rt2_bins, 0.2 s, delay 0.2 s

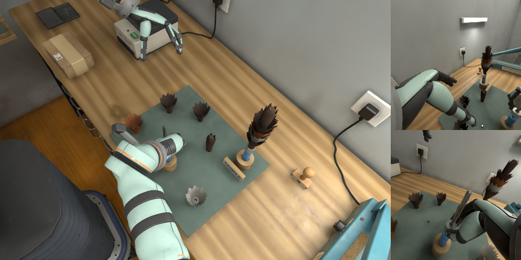R 472 -123 155, 7 41 -91, 98 -18 -1, 16, tips 12 24 104, 17 53 105, 3 51 104. L 565 40 288, -17 -59 -79, -96 28 0, 79, tips 13 7 104, 18 -84 106, 3 -85 105. Base. Camera 336 -392 764, 32 38 -87, 82 -57 5

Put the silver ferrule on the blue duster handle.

0 128 128 127 128 128 128 251 128 128 128 128 128 128 128 128 128 128 128 128 128 128 128 4 128 128 128 128 128 128 128 128 128 128 128 128
